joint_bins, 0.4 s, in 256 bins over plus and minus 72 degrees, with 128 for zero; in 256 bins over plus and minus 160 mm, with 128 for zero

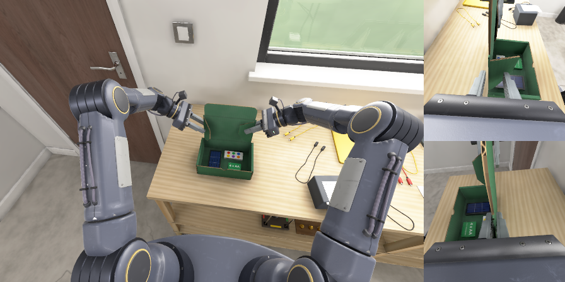R joints 9 56 3 70 37 64 -117, 590 -84 159, 0 82 -57, 100 0 -1, 7. L joints 3 56 -11 70 47 70 -124, 587 103 161, -1 -82 -58, -100 1 0, 33. Torso joints 561. Base. Head 6 52. Camera 49 7 767, 61 7 -79, 11 -99 0

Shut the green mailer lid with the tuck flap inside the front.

128 128 128 128 128 128 128 0 108 124 108 106 104 136 158 78 127 128 128 128 128 128
